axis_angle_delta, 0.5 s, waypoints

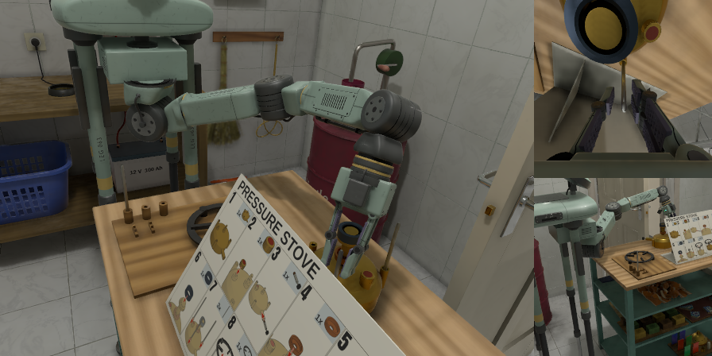R 874 153 154, 21 -38 -90, 88 48 0, 27. Base. Camera 1225 -196 563, -76 43 -49, 46 89 7

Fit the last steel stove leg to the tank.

position: -0.6 0.5 2.9; rotation: -0.75 -0.66 -0.01 0.6; gripper: 2.7
base: 0.0 0.0 0.0
